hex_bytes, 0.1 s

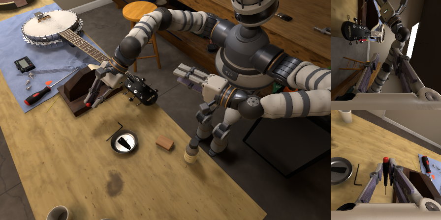R -255 540 426, -62 65 -43, -74 -31 60, 15. L 54 448 457, -78 8 62, -14 -99 -4, 36. Camera 670, 0 81 58, 100 0 0

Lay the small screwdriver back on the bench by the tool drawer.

7C57E185A800800800FFD800800800800800800B39
